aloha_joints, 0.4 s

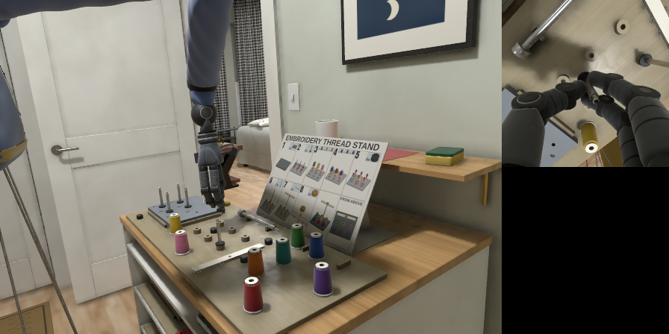R joints 97 26 -120 111 -70 -6 -60, 660 -134 106, 1 -13 -99, -60 -79 10, 0, tips 0 -10 176, 15 12 178, -15 5 175. Torso joints 818. Camera 344 -1099 422, 40 89 -21, 90 -42 -8
[1.686, 0.461, -2.101, 1.944, -1.219, -0.105, -1.047, 0.00, 0.000, -0.010, 0.176, 0.015, 0.012, 0.178, -0.015, 0.005, 0.175, 0.818]

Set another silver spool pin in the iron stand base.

[1.657, 0.306, -2.058, 1.924, -1.242, -0.090, -0.905, 0.00, 0.000, -0.002, 0.172, 0.015, 0.001, 0.174, -0.015, 0.004, 0.175, 0.821]
